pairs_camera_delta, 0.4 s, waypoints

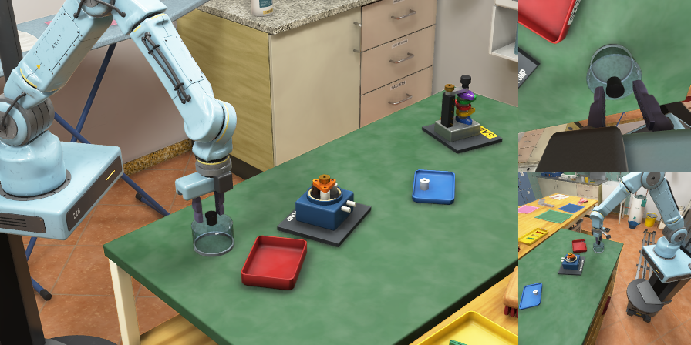R -83 73 1620, 5 88 48, -83 30 -47, 37. Base. Camera 920, -5 -88 -48

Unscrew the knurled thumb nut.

position x=+39 y=-24 z=-2 rotation rx=+1.6 ry=+22.0 rz=+11.9 | base forward=+0 left=+0 turn_left=+0.0
